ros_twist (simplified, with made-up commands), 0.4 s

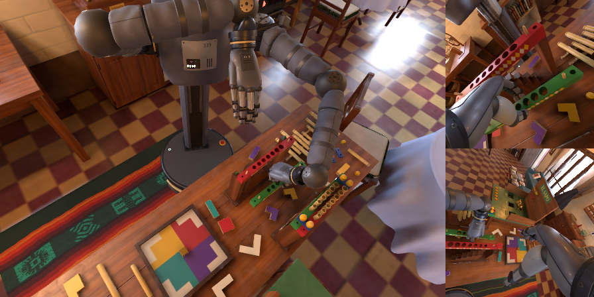R 434 78 1265, 0 0 -100, 100 0 0, 96, tips 15 -12 123, 21 106 124, 4 106 125, -13 107 122, -28 104 102. L 539 243 916, 10 4 -99, 89 44 11, 21, tips 15 -27 124, 24 -64 125, 6 -64 125, -10 -41 57, -21 -41 52. Base. Camera 849 -106 1730, -51 17 -84, 20 98 8

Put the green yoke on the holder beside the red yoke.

right_twist: {linear: {x: 0.000, y: 0.000, z: 0.000}, angular: {x: 0.00, y: 0.00, z: 0.00}}
right_gripper: {position: 0.096}
right_thumb: {thumb_x: 0.000, thumb_y: 0.000, thumb_z: 0.000}
right_index: {index_x: 0.000, index_y: 0.000, index_z: 0.000}
right_middle: {middle_x: 0.000, middle_y: 0.000, middle_z: 0.000}
right_ring: {ring_x: 0.000, ring_y: 0.000, ring_z: 0.000}
right_little: {little_x: 0.000, little_y: 0.000, little_z: 0.000}
left_twist: {linear: {x: -0.043, y: -0.027, z: 0.228}, angular: {x: 0.00, y: 0.00, z: 0.00}}
left_gripper: {position: 0.006}
left_thumb: {thumb_x: -0.002, thumb_y: 0.001, thumb_z: 0.001}
left_index: {index_x: 0.000, index_y: 0.000, index_z: 0.000}
left_middle: {middle_x: 0.000, middle_y: 0.000, middle_z: 0.000}
left_ring: {ring_x: -0.001, ring_y: -0.003, ring_z: -0.003}
left_little: {little_x: 0.000, little_y: 0.000, little_z: 0.000}
cmd_vel: {linear: {x: 0.000, y: 0.000}, angular: {z: 0.000}}
